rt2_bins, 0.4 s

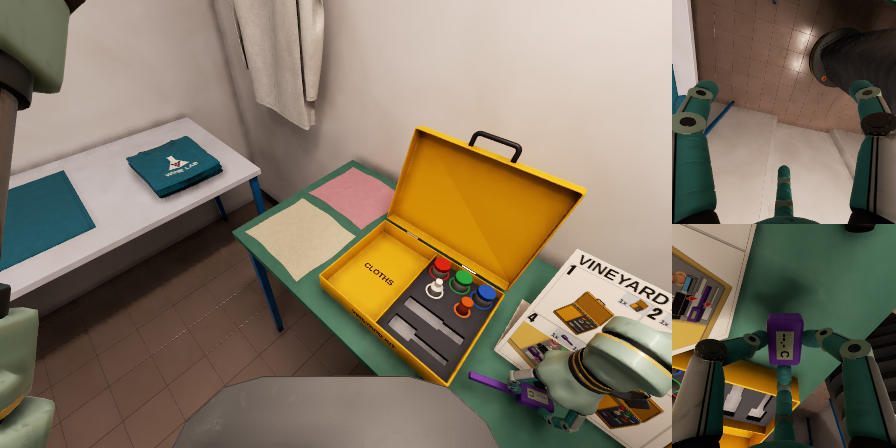R 240 -384 92, 3 3 -100, -65 76 1, 40, tips 0 -27 146, 25 15 146, -25 14 146. L 326 452 598, 0 0 -100, 0 -100 0, 142, tips 0 82 147, 71 -41 147, -71 -41 147. Base. Head 0 46. Camera 105 -2 708, 69 0 -72, 0 -100 0

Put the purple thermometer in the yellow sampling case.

0 149 158 137 129 122 229 210 128 128 128 128 128 128 128 128 128 128 128 128 128 128 128 0 128 128 128 128 128 128 128 128 128 128 128 128 128 128
